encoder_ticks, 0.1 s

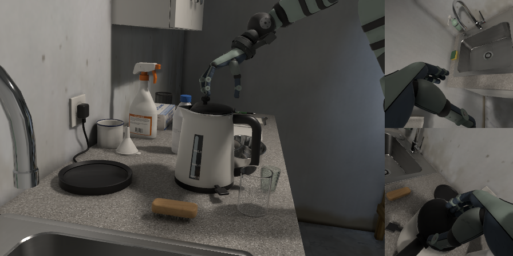R joints 157 15 -84 102 -67 -20 1, 349 -539 241, 15 25 -96, 88 -48 1, 59, tips 13 3 105, 18 75 106, 4 75 105, -10 75 102. L joints 170 -16 62 59 79 -55 -20, 399 -78 431, 0 0 -100, -100 0 0, 81, tips 13 10 103, 18 -89 104, 3 -89 105, -11 -90 102. Torso joints 743. Camera 908 120 378, -57 -78 -26, -82 57 7
3839,2217,1088,3211,1287,1819,2062,59,13,3,105,18,75,106,4,75,105,-10,75,102,3979,1862,2751,2722,2944,1419,1826,81,13,10,103,18,-89,104,3,-89,105,-11,-90,102,743

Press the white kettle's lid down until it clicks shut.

3824,2235,1099,3212,1297,1835,2052,60,13,3,105,18,75,106,3,76,106,-10,76,102,3976,1849,2739,2707,2941,1408,1821,81,13,10,103,18,-89,104,3,-89,105,-11,-90,102,743
